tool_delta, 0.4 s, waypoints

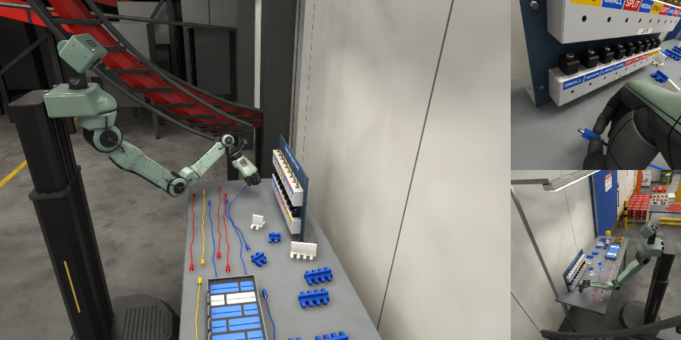R 0 827 1594, 22 94 25, 61 7 -79, 0, tips 22 41 128, 25 68 130, 8 52 85, -13 49 75. Base. Camera 885, 0 43 90, 100 -1 0

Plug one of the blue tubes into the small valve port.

R512523487496507550499t501506497i501494498m500500498r500501498 B500500500
